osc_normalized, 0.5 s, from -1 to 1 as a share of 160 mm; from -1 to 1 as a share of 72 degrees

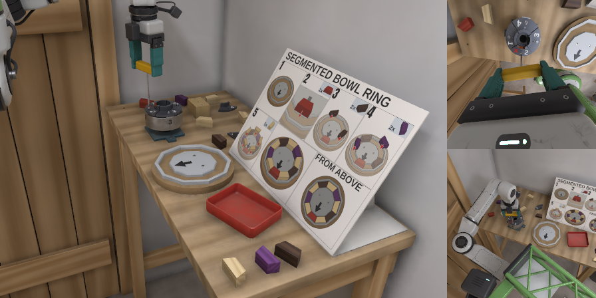R 712 -252 194, -1 0 -100, -77 -64 0, 75. Base. Camera -337 -327 527, 87 -11 -48, -11 -99 4

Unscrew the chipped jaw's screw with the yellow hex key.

[0.002, 0.002, -0.038, 0.000, -0.002, -0.026, -0.38, 0.000, 0.000, 0.000]
